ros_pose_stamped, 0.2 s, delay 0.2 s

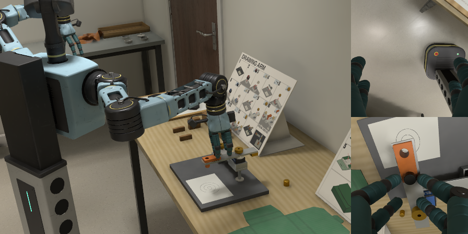R 222 -538 142, 6 -6 -100, 67 74 0, 20, tips 19 -18 131, 19 18 131, -19 18 131, -19 -18 131. L 406 427 290, 0 0 -100, 0 -100 0, 112, tips 19 66 131, 19 -66 131, -19 -66 131, -19 66 131. Base. Camera -816 -1293 830, 68 61 -40, 64 -76 -8
right_pose: {position: {x: 0.2219, y: -0.5381, z: 0.1420}, orientation: {x: 0.362, y: 0.931, z: -0.016, w: 0.040}}
right_gripper: {position: 0.0200}
right_thumb: {thumb_x: 0.0186, thumb_y: -0.0183, thumb_z: 0.1313}
right_index: {index_x: 0.0186, index_y: 0.0178, index_z: 0.1311}
right_middle: {middle_x: -0.0186, middle_y: 0.0175, middle_z: 0.1308}
right_ring: {ring_x: -0.0186, ring_y: -0.0181, ring_z: 0.1310}
left_pose: {position: {x: 0.4056, y: 0.4266, z: 0.2899}, orientation: {x: 1.000, y: 0.001, z: -0.001, w: 0.001}}
left_gripper: {position: 0.1117}
left_thumb: {thumb_x: 0.0186, thumb_y: 0.0661, thumb_z: 0.1310}
left_index: {index_x: 0.0186, index_y: -0.0661, index_z: 0.1310}
left_middle: {middle_x: -0.0186, middle_y: -0.0661, middle_z: 0.1310}
left_ring: {ring_x: -0.0186, ring_y: 0.0662, ring_z: 0.1310}
base: {forward: 0.0000, left: 0.0000, turn_left: 0.000}

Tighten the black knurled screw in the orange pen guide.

right_pose: {position: {x: 0.2219, y: -0.5382, z: 0.1420}, orientation: {x: 0.363, y: 0.931, z: -0.016, w: 0.040}}
right_gripper: {position: 0.0096}
right_thumb: {thumb_x: 0.0186, thumb_y: -0.0133, thumb_z: 0.1313}
right_index: {index_x: 0.0186, index_y: 0.0128, index_z: 0.1311}
right_middle: {middle_x: -0.0186, middle_y: 0.0121, middle_z: 0.1308}
right_ring: {ring_x: -0.0186, ring_y: -0.0116, ring_z: 0.1310}
left_pose: {position: {x: 0.4057, y: 0.4265, z: 0.2899}, orientation: {x: 1.000, y: 0.001, z: -0.001, w: 0.001}}
base: {forward: -0.0001, left: -0.0001, turn_left: 0.000}
